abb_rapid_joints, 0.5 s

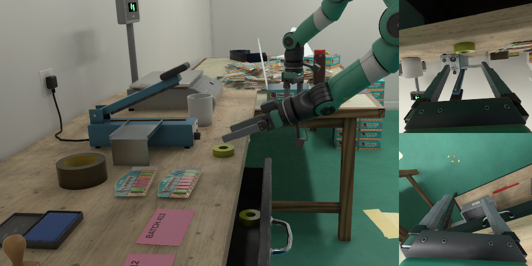R joints 6 40 15 0 -55 -6, 391 -239 895, 0 0 -100, 0 100 0, 80. L joints 0 -22 75 58 25 -47, 291 286 959, 86 36 -37, -38 92 0, 78. Torso joints 516. Base. Camera -329 1140 1279, 62 -73 -29, -77 -63 -6
T_ROB_R: MoveAbsJ [5.7,39.9,14.9,0.0,-54.7,-5.7], vmax, fine, tool0;
T_ROB_R: g_MoveTo 80.0;
T_ROB_L: MoveAbsJ [-0.3,-22.2,74.9,58.1,25.1,-46.8], vmax, fine, tool0;
T_ROB_L: g_MoveTo 77.8;
Set_torso [516.1];
Set_base [0.0,0.0,0.0];

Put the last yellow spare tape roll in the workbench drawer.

T_ROB_R: MoveAbsJ [5.7,40.0,14.6,0.0,-54.6,-5.7], vmax, fine, tool0;
T_ROB_L: MoveAbsJ [4.6,-11.4,52.9,34.6,29.9,-23.7], vmax, fine, tool0;
Set_base [-0.1,0.2,0.0];
